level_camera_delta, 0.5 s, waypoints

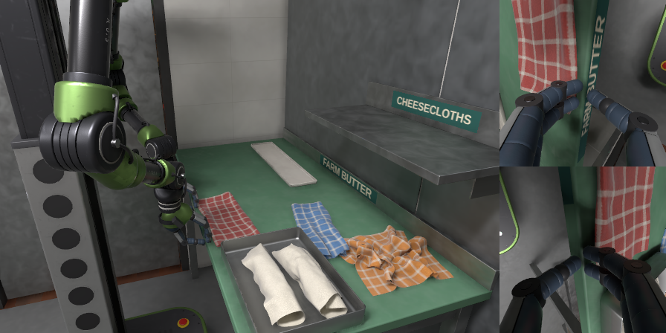R -142 582 842, 59 79 19, 75 -62 25, 2, tips 0 -10 145, 12 9 147, -12 9 147. L -208 582 1047, 59 79 19, -75 62 -24, 7, tips 0 14 146, 12 -9 147, -12 -11 147. Base. Camera 1393, 0 39 92, 100 1 0

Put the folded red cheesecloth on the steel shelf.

R500500500500500500498t500508498i500493498m500493498 L500500500500500500493t500491500i500505500m500510500 B500500500
